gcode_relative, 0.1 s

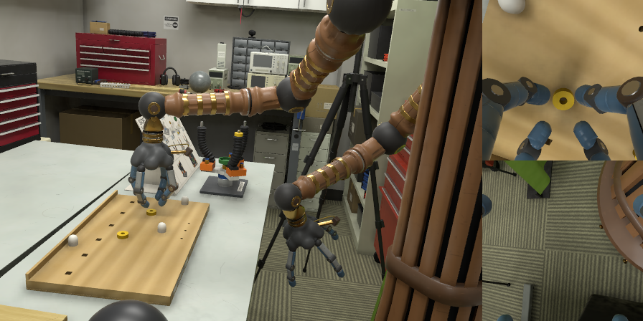R 360 17 620, 5 -52 -85, -13 84 -52, 195, tips 0 -110 179, 109 0 179, 0 109 179, -109 0 179. L 581 496 814, 0 0 -100, -79 -61 0, 46, tips 0 33 179, 33 0 179, 0 -33 179, -33 0 179. Base. Camera -601 907 1311, 82 -50 -28, -50 -86 7

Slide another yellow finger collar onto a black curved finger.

T2 G91 G1 X0.4 Y-0.4 Z-7.2
